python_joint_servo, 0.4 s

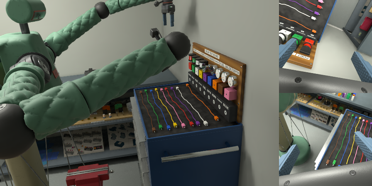R joints 23 90 -11 112 -25 86 -96, 546 -457 355, -17 86 -48, 89 35 31, 110. L joints 118 31 -102 74 112 -98 42, 901 178 441, 0 0 -100, 0 100 0, 110. Torso joints 761. Camera 293 -1282 587, 22 90 -37, 96 -28 -10
right.servo_j([0.397, 1.578, -0.187, 1.951, -0.443, 1.500, -1.675])
right.gripper.move(0.110)
left.servo_j([2.053, 0.536, -1.788, 1.292, 1.952, -1.714, 0.740])
left.gripper.move(0.110)
torso.move(0.761)

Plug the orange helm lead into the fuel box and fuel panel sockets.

right.servo_j([0.601, 1.422, -0.404, 1.961, -0.735, 1.562, -1.543])
left.servo_j([2.053, 0.539, -1.788, 1.296, 1.952, -1.713, 0.741])
torso.move(0.762)
